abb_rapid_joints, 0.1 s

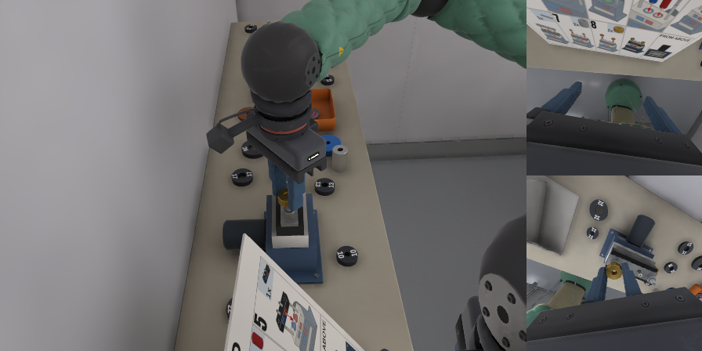R joints 107 32 -88 100 -74 98 -157, 743 -49 176, 0 0 -100, 72 -69 0, 27. L joints 120 60 -89 125 -62 103 -112, 553 264 233, 0 0 -100, 0 -100 0, 110. Torso joints 467. Camera 666 401 633, 18 -72 -67, -98 -17 -8
T_ROB_R: MoveAbsJ [107.2,32.2,-88.1,100.2,-74.1,98.1,-156.7], vmax, fine, tool0;
T_ROB_R: g_MoveTo 26.7;
T_ROB_L: MoveAbsJ [119.8,60.5,-88.9,124.8,-62.4,103.2,-112.3], vmax, fine, tool0;
T_ROB_L: g_MoveTo 110.0;
Set_torso [466.7];

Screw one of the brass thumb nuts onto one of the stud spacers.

T_ROB_R: MoveAbsJ [106.8,32.5,-88.2,100.7,-74.6,97.8,-156.6], vmax, fine, tool0;
T_ROB_R: g_MoveTo 0.7;
